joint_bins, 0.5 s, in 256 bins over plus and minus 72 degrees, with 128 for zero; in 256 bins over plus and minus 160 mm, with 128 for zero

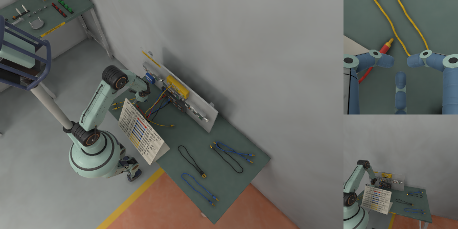R joints -4 42 111 40 33 -32, 426 119 836, -9 34 -93, 100 3 -9, 23, tips 0 -20 133, 17 10 133, -17 10 132. Torso joints 304. Base. Camera 66 -661 2278, 28 32 -90, 72 -70 -2

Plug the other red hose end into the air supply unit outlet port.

142 138 137 173 141 51 42 128 128 128 128 128 128 128 128 128 128 128 128 128
